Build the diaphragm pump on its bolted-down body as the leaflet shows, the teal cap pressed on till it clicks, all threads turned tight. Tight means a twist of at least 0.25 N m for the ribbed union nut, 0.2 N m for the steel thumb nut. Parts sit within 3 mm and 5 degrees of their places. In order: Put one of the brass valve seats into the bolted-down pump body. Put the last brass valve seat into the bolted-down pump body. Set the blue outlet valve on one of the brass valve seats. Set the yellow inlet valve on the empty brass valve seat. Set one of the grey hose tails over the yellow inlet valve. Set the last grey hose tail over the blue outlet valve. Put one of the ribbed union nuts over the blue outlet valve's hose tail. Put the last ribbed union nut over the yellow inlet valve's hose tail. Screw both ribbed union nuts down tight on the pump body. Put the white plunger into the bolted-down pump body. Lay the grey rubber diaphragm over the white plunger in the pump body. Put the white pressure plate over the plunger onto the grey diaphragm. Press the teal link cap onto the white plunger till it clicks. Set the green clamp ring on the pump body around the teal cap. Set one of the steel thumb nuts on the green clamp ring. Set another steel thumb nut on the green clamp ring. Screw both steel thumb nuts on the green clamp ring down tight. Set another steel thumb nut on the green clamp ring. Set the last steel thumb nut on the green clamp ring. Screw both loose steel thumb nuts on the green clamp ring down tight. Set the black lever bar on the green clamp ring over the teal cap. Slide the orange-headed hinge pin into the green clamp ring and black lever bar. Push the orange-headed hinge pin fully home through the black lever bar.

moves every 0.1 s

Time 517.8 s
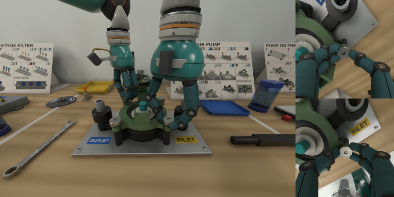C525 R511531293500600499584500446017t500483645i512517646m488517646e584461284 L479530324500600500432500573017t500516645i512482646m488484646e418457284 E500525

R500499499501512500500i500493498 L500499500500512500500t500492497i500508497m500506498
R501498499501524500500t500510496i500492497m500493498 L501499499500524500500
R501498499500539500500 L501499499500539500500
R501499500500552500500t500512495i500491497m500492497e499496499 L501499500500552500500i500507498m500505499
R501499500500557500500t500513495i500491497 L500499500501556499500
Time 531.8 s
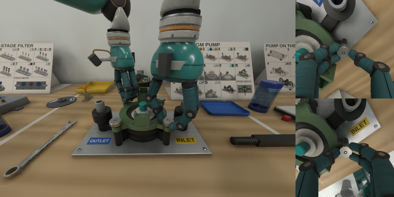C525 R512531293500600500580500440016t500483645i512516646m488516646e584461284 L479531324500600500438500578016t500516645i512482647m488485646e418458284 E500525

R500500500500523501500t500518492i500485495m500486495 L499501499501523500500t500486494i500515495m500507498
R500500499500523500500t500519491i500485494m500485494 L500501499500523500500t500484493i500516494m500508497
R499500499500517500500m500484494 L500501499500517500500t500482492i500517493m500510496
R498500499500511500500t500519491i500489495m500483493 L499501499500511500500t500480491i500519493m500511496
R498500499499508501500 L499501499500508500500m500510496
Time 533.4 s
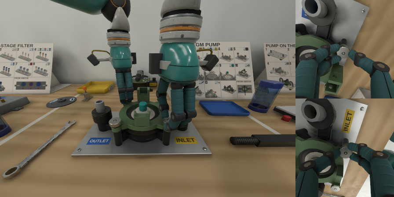C525 R512532293500600500527500404014t500484644i512513646m488516646e584462284 L479531324500600500469500595014t500515645i512483647m488486645e418459284 E500525

R498500498500520500500
R498500498500515500500
R499500500500497500500
hold
hold
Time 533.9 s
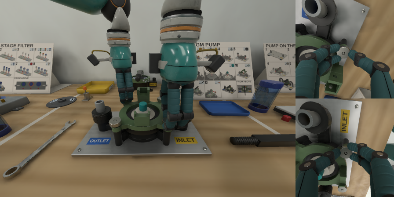C525 R512532294501600501515501401014t500484644i512513646m488516646e584462284 L479531324500600500469500595014t500515645i512483647m488486645e418459284 E500525

hold
hold
R499500500500504500500 L499500500500503500500
R499500500500507500500 L499500500500507500500
R499500500500508501500 L500500500500508500500
R499500500500508501500 L500500500500508500500
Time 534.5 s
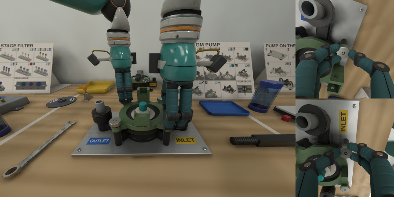C525 R512532294501600501508501400014t500484644i512513646m488516646e584462284 L479531324500600500476500597014t500515645i512483647m488486645e418459284 E500525

hold
R499500499500502500500 L499500499500502500500
hold
hold
Rt500509496i500495498m500491496 Lt500490496i500510497m500505499
Rt500499500i500499500m500499500 L499500500500502500500t500501500i500501500m500501500
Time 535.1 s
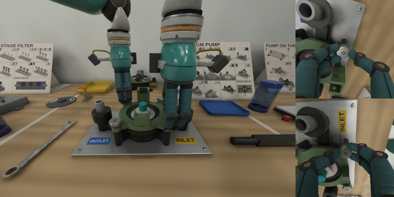C525 R512532293500600501504501400015t500483644i512513646m488517646e584462284 L479531324500600500480500598015t500516645i512482647m488486645e418459284 E500525

Rt500499500i500502500m500501500 Lt500502500i500499500m500498500
R499500500t500498500i500503500m500503500 L499500499500500500500t500503500i500498500m500497500
Rt500497500i500505500m500504500 Lt500503500i500497500m500496500
R499497500500501500500i500504500 L499498500t500504500i500495499m500494500
R499483500i500504500 L499484501501501500500t500504500i500497499m500493500
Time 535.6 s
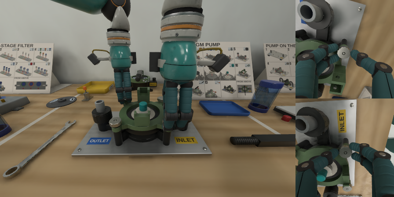C525 R512531293500600500503500400023t500479645i512517646m488521646e585462284 L479531324500600500480500598023t500520645i512479647m488482646e418459284 E500525

R500467500t500498500i500506500m500503500 L499467500m500493501
R506456501t500496500i500508500m500504500 L495455498500504500500m500497501
R514453502t500495500m500504500 L488453496499507500500m500500501
R532464507 L472464491500508500500
R548480511t500498501i500502501 L455479486500508500500
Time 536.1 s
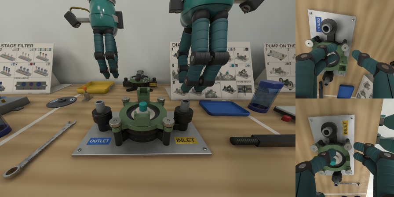C525 R522509296500600501502501400035t500474645i512525646m488525646e592451280 L470509321500600501491499600029t500523645i512477647m488477647e411448280 E500525

R556489512 L447487484500509500500
R558491512e542494470 L445489483500509501500
R558492512e538494468 L445490483500509501500
R558492512e533496469 L446491483499509500500
R559493512500501499500 L447491484499509500500
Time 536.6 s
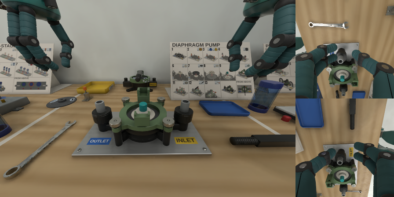C525 R551505302499600501503501400035t500473646i512526647m488526646e614448263 L443503312500600501507499600029t500523645i512477647m488477647e386445263 E500525

R557494511 L452493485499508501500
R556491512 L459492488500507501500
R553493511 L469494491500505500500
R544494509 L483497495500503500500e492497487
R532496506 Le499496496
